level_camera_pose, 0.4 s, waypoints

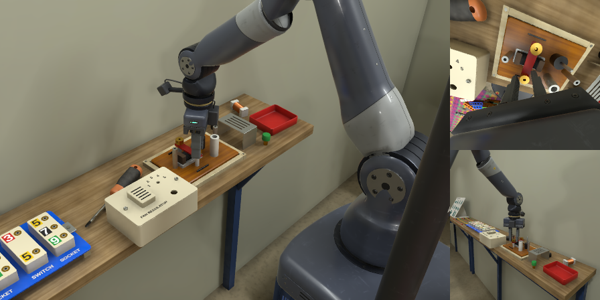R -37 654 940, -1 100 0, 11 0 99, 27. Base. Camera 720, 2 57 82, 100 -4 0
R491664485499600500511500599027 B500500500

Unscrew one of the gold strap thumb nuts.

R491663485499600500523500597000
